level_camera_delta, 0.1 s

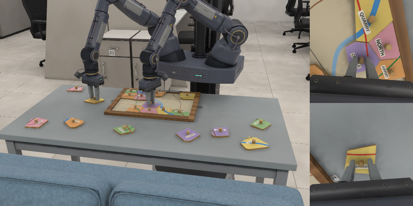R -321 647 1544, 1 100 0, -83 0 56, 29. L -33 640 1450, 0 100 0, -65 0 -76, 19. Base. Camera 1450, -1 41 91, 100 2 0

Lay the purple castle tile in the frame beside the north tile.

R500500500500500500479 L500501500500500500510 B500500500
